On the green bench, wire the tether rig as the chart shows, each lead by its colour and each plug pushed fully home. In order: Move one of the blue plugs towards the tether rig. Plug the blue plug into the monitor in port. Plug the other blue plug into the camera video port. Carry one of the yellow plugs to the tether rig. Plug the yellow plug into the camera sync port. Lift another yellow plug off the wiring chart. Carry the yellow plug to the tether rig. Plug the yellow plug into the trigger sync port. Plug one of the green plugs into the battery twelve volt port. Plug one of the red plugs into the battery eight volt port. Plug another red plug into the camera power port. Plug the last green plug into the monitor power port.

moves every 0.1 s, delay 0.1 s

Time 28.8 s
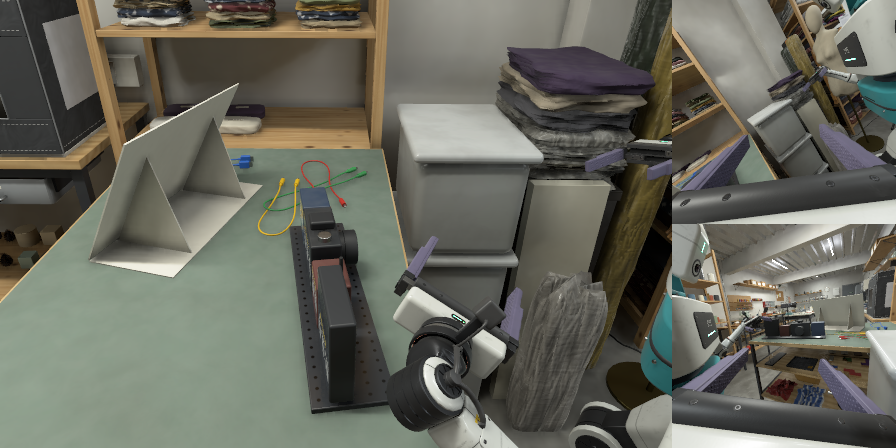C531 R652607490412507452455525586128e742652475 L552606399542507591583537459128e580646315

hold
R500498500 L500498500
R500493500e500493500 L500493500e500493500
R500487500e500486499 L500487500e501486500
R500482500e500481499 L500482500e501481500
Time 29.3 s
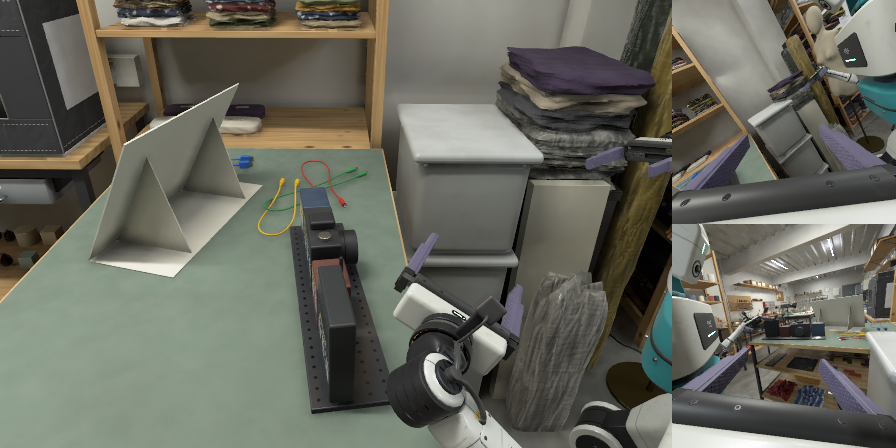C531 R652605490412507452455525586128e742651476 L552604399542507591583537459128e580644315

R500477500e500479502 L500477500e499479500
R500473500e500477504 L500473500e497477500
R500476500e500478502 L500476500e499478500
R500478500e500479500 L500478500e500478500
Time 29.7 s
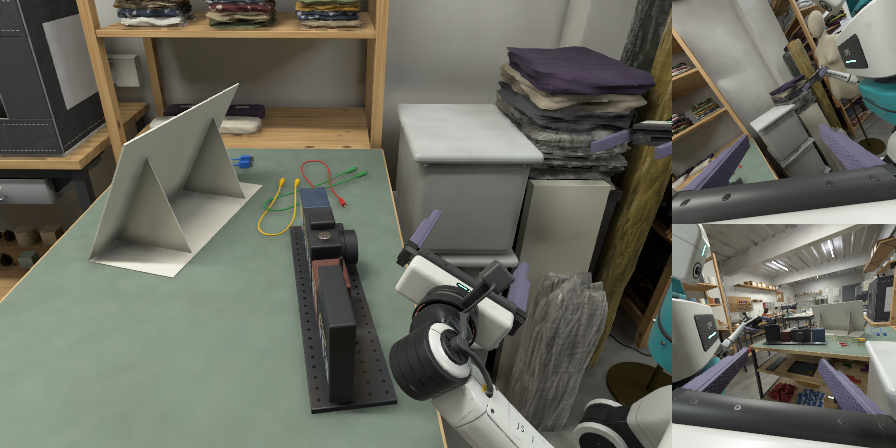C531 R652594490412507452455525586128e742641477 L552593399542507591583537459128e579635315

R500479500e500479499 L500479500e500479500
R500479500e500479499 L500479500e500479500
R500480500e500479499 L500480500e501480500
R500479500e500479500 L500479500e500479500
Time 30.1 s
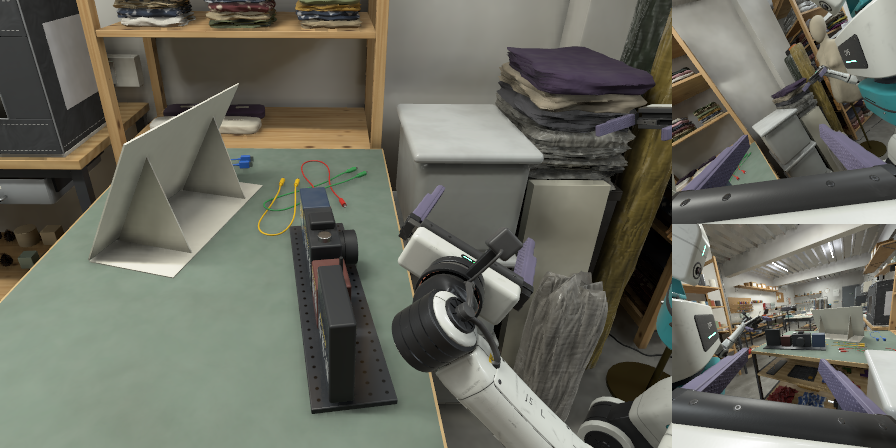C531 R652585490412507452455525586128e742632477 L552584399542507591583537459128e579626315

R500480500e500480499 L500480500e500480500
R500480500e500480499 L500480500e500480500
R500480500e500480499 L500480500e501480500
R500479500e500479500 L500479500e500479500
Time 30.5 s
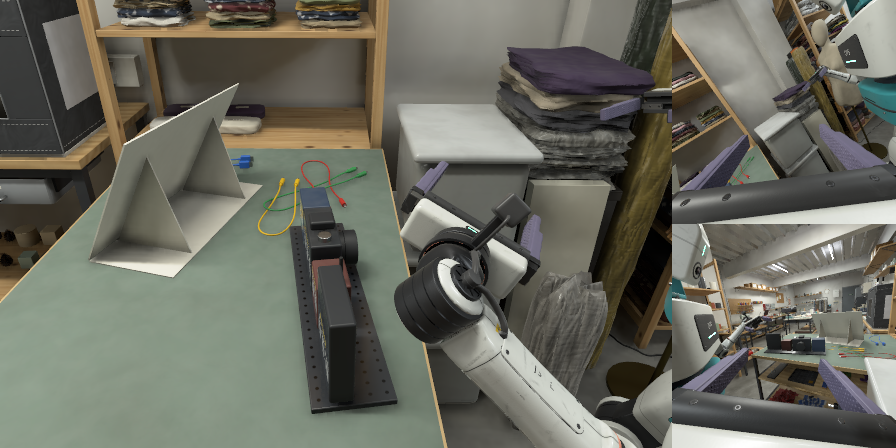C531 R652576490412507452455525586128e743623476 L552575399542507591583537459128e579616315

R500482500e500480498 L500482500e501480500
R500487500e500483495 L500487500e503483500
R500493500e499490496 L500493500e503490500
Le501497500
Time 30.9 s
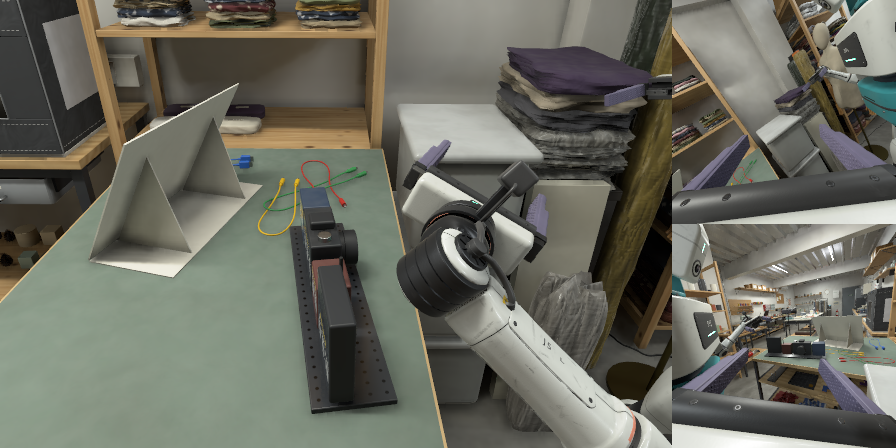C531 R652569490412507452455525586128e743614476 L552568399542507591583537459128e580608315

hold
hold
hold
R500499500500500500460 L501501501500500499460
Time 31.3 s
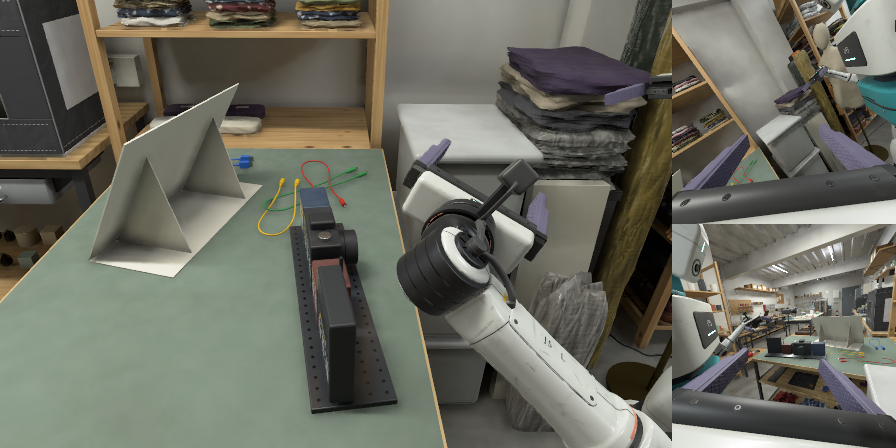C531 R652569490412507452455525586128e742613475 L552568399542507591583537459128e580607315

R500500500500500500460 L504508510500499492460
R500500500500500500460 L507516520499498485460
L509518525499499482500
R500500500500500500460 L511517526499499482500
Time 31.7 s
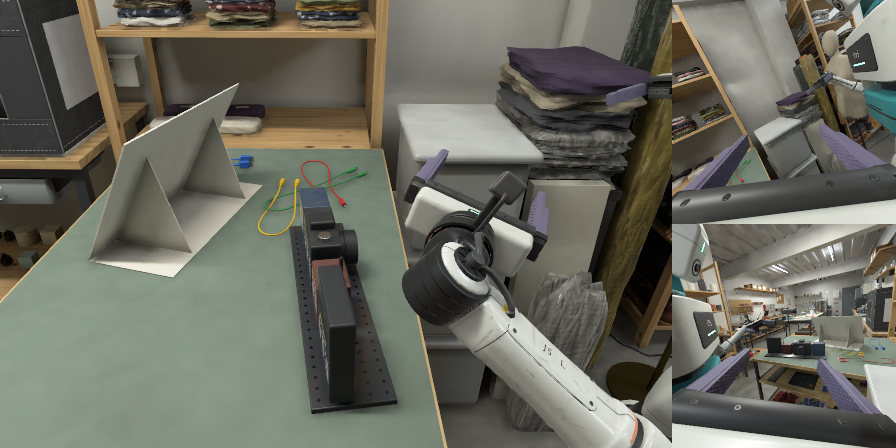C531 R652569490412507452455525586111e742613475 L554573404541502591589523460120e584610316

R500500500500500500460 L513514526499499481460
R500500500500500500460 L516512526500500481460
R500500500500500500460 L524514527500501482460
R500500500500500500460 L533515527499502483477
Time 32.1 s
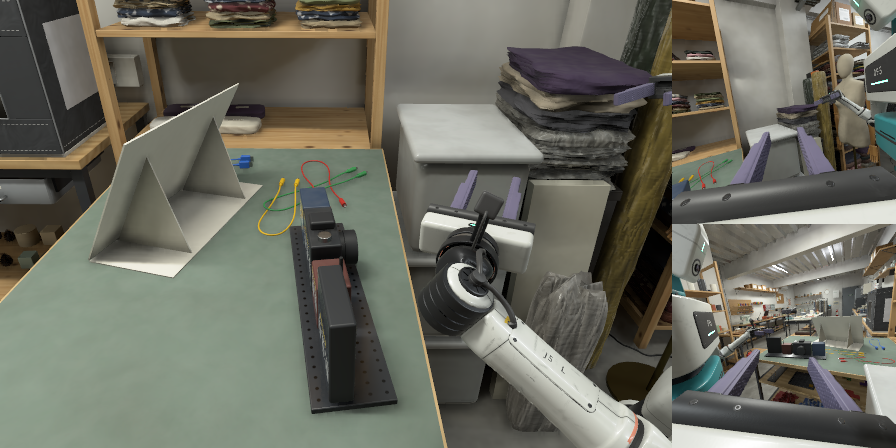C531 R652569490412507452456525586080e742613475 L560579416540490591591497460039e591616319

R500499500500500500460 L540514524499502483500
R500499500500500500480 L543513522500502482500
L544508520501502482500
L543502518501502482500
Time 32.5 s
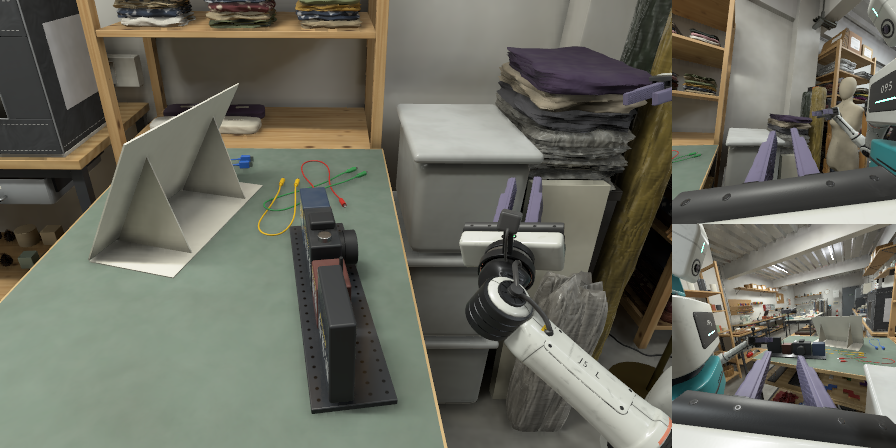C531 R651569490412507452456525586036e742613475 L578585427539480590586472457026e604622320

L540495515502501482500
L537491512503500482500
L533486510503500482500
L529485508503499484500
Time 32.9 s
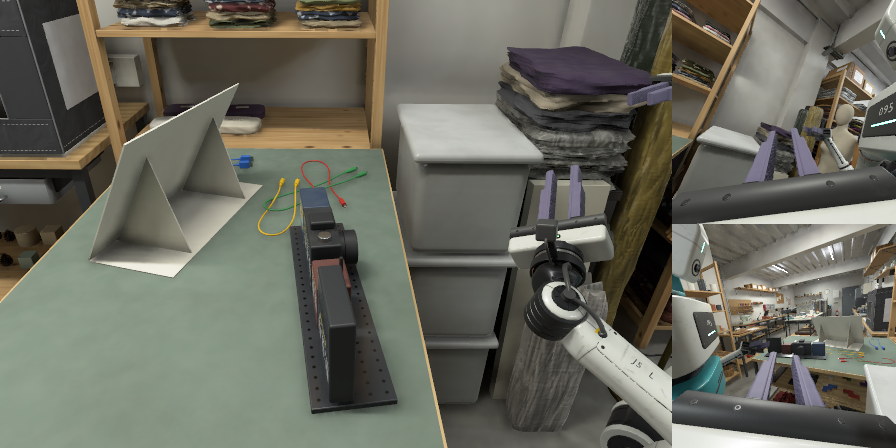C531 R651569490412507452455525586029e742613475 L595582433532467589575451455026e622624321

L517490504502499490500
L505496501
hold
hold
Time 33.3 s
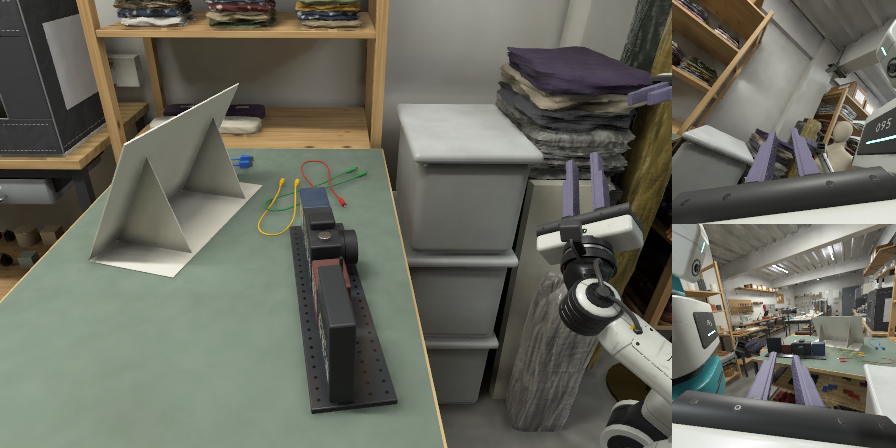C531 R652569490412507452456525586029e742613475 L602579435526461588569443454026e632623320

hold
hold
R498500500499499500500
R496501500497498499500e495502504
R493501500496498498500e492503506
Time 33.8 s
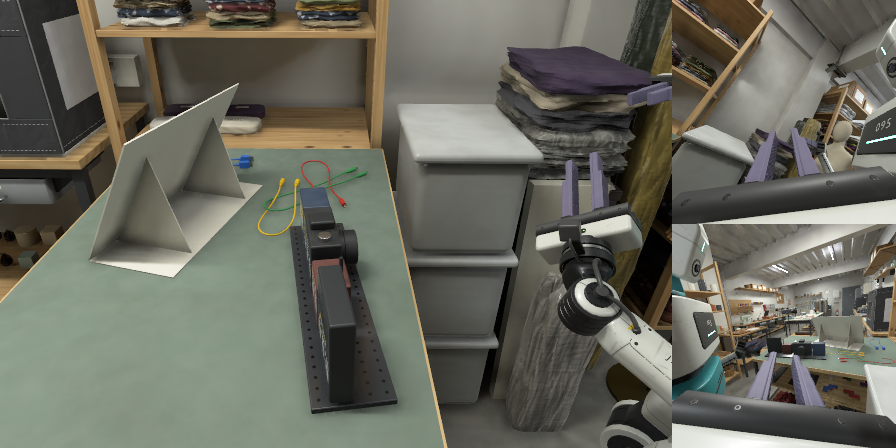C531 R651569490413507452455526586029e742613476 L601579435527461588569444454026e631623320

R491501500495497498500e490503508
R489501499493496497500e488503511
R486502499492495496500e486503513
R484502498492495495500e483502515
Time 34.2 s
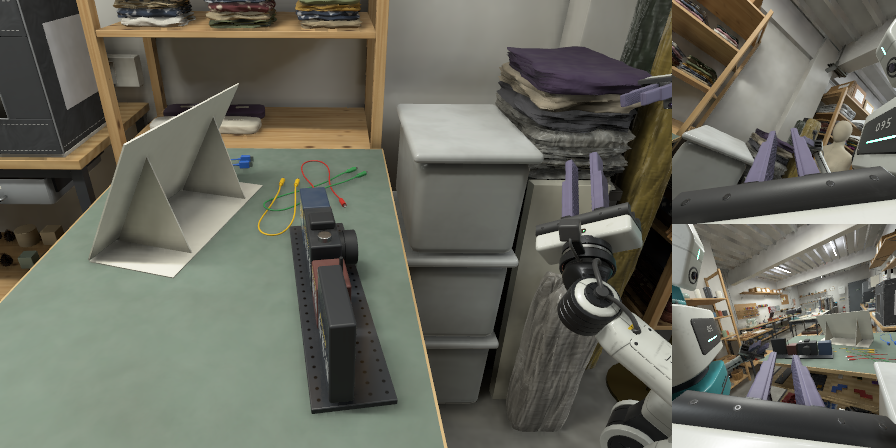C531 R647569490415506447452534581029e738614479 L601579435527461588569444454026e631623320

R482502497492494493500e481501516
R479502496491493492500e479500518
R477503494491493490500e477499519
R476504493491493488500e476497520
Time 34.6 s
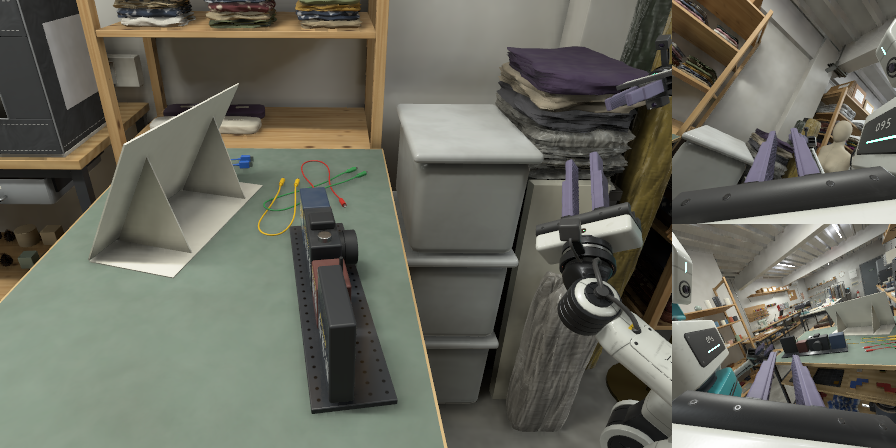C531 R639570489422506438448549570029e729615487 L602579435527461588569444454026e631623320

R474505492492492487500e475494522
R473506490493492485500e474492523
R473507489494493483500e473489523
R473509489495494481500e473486523
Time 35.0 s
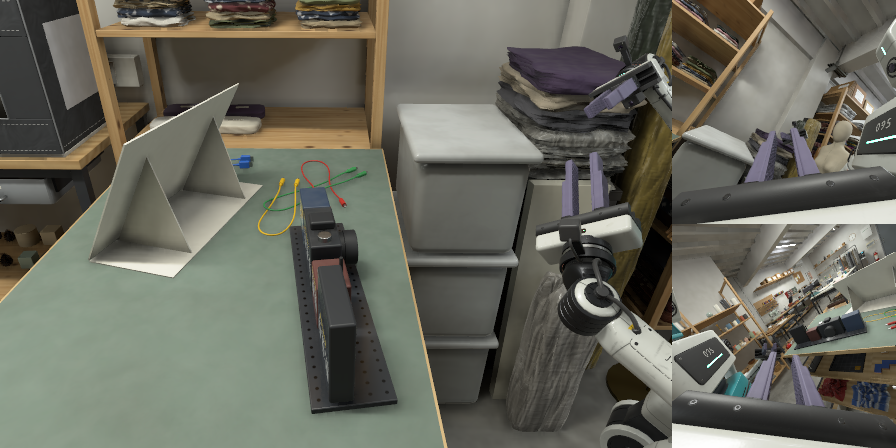C531 R628572485432512428452567556029e718612497 L601579435527461588569444454026e631623320

R474511489497495479500e473483523
R475513490499496477500
R476514492500498475500
R477516494502500475500e476474521
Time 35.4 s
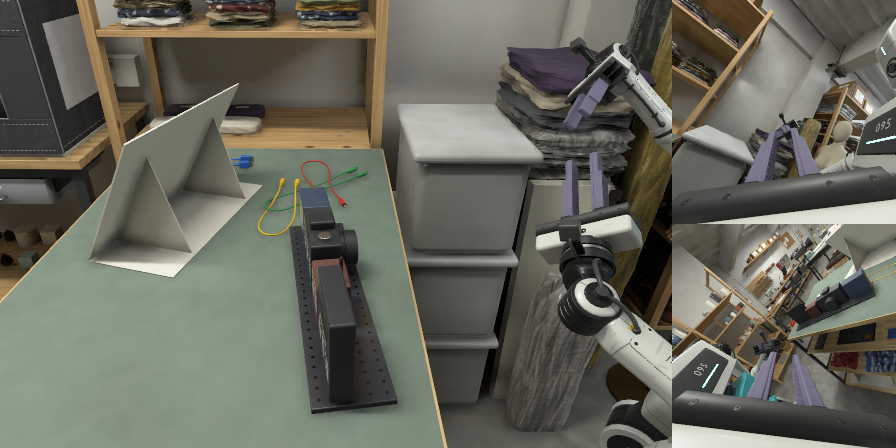C531 R616577480445528421472583549029e706605507 L601579435527461588569444454026e631623320

R480519498504503474500e479471520
R483520503506505474500e481469518
R485521508508507474500e482467516
R488521513510510474500e484465515
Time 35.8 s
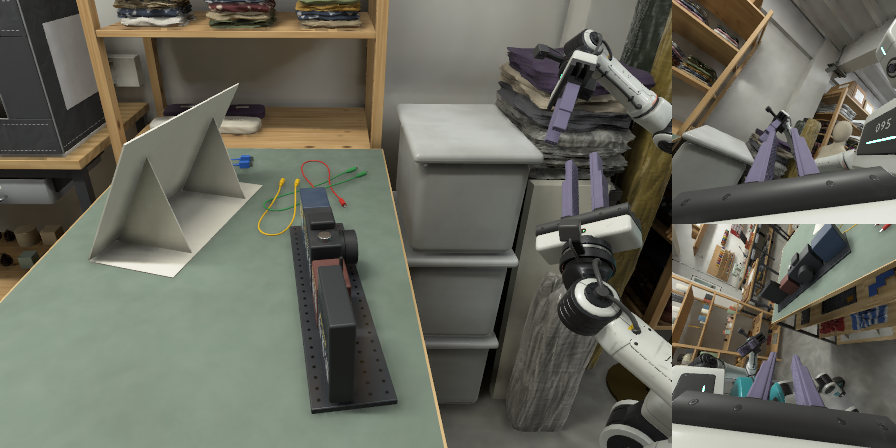C531 R607585479460551424507584553029e695593516 L601579435527461588569444454026e631623320

R492520518511512475500e488465513
R495518524511514477500e490466511
R497516529512517478500e492466509
R500513533513518480500e495465508
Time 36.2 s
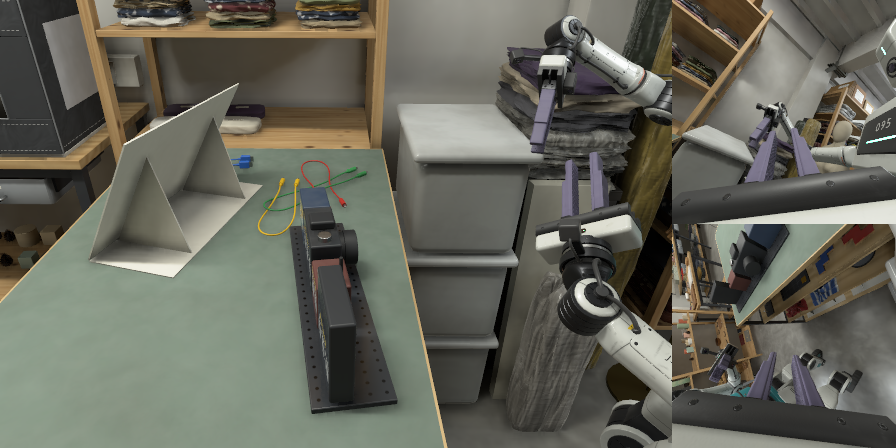C531 R603594487472575439546566560029e689577521 L601579435527461588569444454026e632623321

R503510537513519482500e496466506
R505507540513519483500e498467504
R507504540513519485500e499468503
R510501540513520487500e500473501 Le501500501
